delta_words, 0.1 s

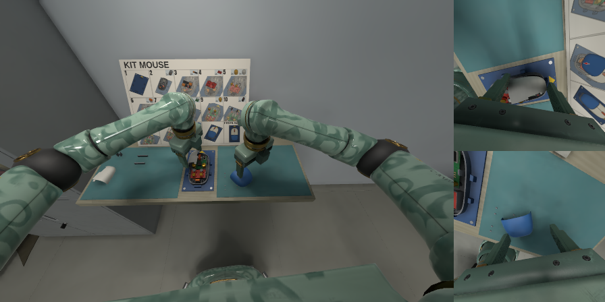R 79 430 282, 0 100 1, 80 -1 61, 82. L -127 443 338, 0 100 1, 43 0 90, 76. Base. Head -6 51. Camera 487, 0 77 63, 100 0 0

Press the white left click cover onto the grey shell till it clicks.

R right 0 L right 2 up 1 away 1 ccw 2 close 2 B500500500
